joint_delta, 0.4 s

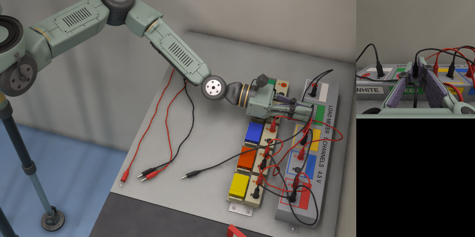R joints -52 89 111 96 38 -31 50, 968 -21 82, 95 -32 -3, -32 -95 0, 12. Torso joints 621. Base. Camera 621 -873 1084, 1 64 -77, 100 -2 -1

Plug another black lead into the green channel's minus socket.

R502532509511453509510491 T499 B500500500
